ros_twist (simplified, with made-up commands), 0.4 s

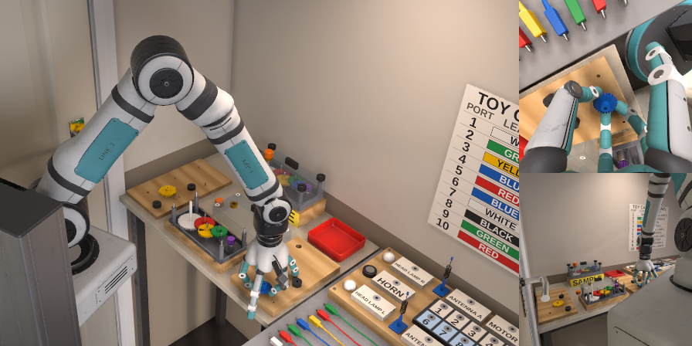R 363 -322 837, 0 0 -100, 17 99 0, 29, tips 0 -22 146, 89 -29 145, 13 18 146, -13 19 145, -89 -29 145. Base. Camera -640 -737 1928, 75 34 -58, 45 -89 7

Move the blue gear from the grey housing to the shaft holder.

twist: {linear: {x: 0.000, y: 0.000, z: 0.000}, angular: {x: 0.00, y: 0.00, z: 0.00}}
gripper: {position: 0.031}
thumb: {thumb_x: 0.000, thumb_y: -0.030, thumb_z: 0.014}
index: {index_x: 0.000, index_y: 0.000, index_z: 0.000}
middle: {middle_x: 0.016, middle_y: 0.023, middle_z: 0.012}
ring: {ring_x: -0.013, ring_y: 0.021, ring_z: 0.009}
little: {little_x: 0.000, little_y: 0.000, little_z: 0.000}
cmd_vel: {linear: {x: 0.000, y: 0.000}, angular: {z: 0.000}}
